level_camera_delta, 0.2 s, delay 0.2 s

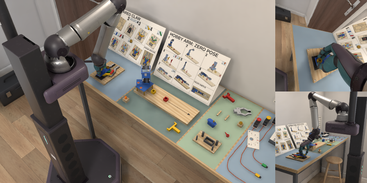R -283 1195 1342, -2 100 0, -12 -1 99, 15, tips 13 31 124, 23 61 125, 6 61 124, -10 43 56, -22 42 51. Base. Camera 1248, -2 72 70, 100 3 0

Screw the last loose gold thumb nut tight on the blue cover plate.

R503501500498615498485t504511497i499497499m500497499r500500500l500500500 B500500500
